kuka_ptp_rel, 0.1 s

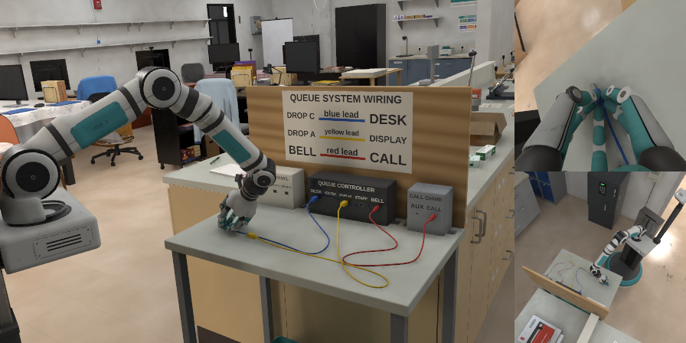R joints 3 59 81 41 65 41, 621 118 879, -21 61 -77, 26 -72 -64, 12, tips 0 -15 147, 15 -5 147, 10 9 146, -10 9 146, -15 -5 147. Torso joints 736. Base. Camera -87 -1171 1467, 52 81 -28, 82 -56 -7

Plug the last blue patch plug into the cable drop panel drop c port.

PTP_REL {A1 0.00, A2 0.12, A3 -0.09, A4 0.01, A5 -0.02, A6 -0.02}
GRIP(8.7)
SET_thumb({thumb_x 0.0, thumb_y 6.7, thumb_z -2.1})
SET_index({index_x -7.5, index_y 2.6, index_z -3.0})
SET_middle({middle_x -4.4, middle_y -6.5, middle_z -3.3})
SET_ring({ring_x 4.5, ring_y -6.5, ring_z -2.9})
SET_little({little_x 7.5, little_y 2.3, little_z -3.0})
